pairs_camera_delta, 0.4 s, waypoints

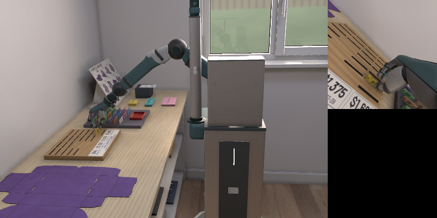R -352 88 1838, -6 94 32, -99 -10 9, 14, tips 15 32 125, 24 61 125, 7 61 125. Base. Camera 698, -4 -95 -31

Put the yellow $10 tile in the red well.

position x=+1 y=+18 z=+6 rotation rx=-0.2 ry=-0.1 rz=+0.1 grip=+1 thumb thumb_x=+0 thumb_y=+0 thumb_z=+0 index index_x=+0 index_y=+1 index_z=+0 middle middle_x=+0 middle_y=+0 middle_z=+0 | base forward=+0 left=+0 turn_left=+0.0
